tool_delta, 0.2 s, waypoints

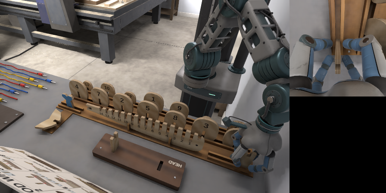R 341 531 345, 0 100 0, 93 0 38, 39, tips 0 -29 157, 29 0 157, 0 29 157, -29 0 157. Base. Camera 578, 2 63 78, 100 -3 0

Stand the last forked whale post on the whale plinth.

R500501500500500500499i501500500m500500500r500500500 B500500500
